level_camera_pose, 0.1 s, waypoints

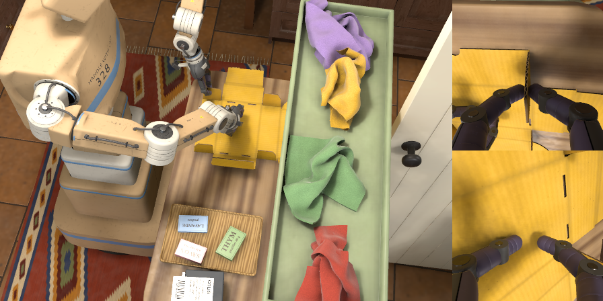R 57 1623 1002, 24 83 50, 36 -55 75, 15, tips 0 -14 144, 0 18 146. L -41 1590 1104, 29 94 -17, 12 13 98, 1, tips 0 8 146, 0 -9 147. Base. Camera 1646, 1 88 48, 100 -1 0
R514906500524583550536445575015t500500500i500500500 L490898526529594483512513598001t500500500i500500500 B500500500

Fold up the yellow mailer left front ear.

R514908500524584549536445575043t500473506 L491897525529594482513514598000t500485492i500523487
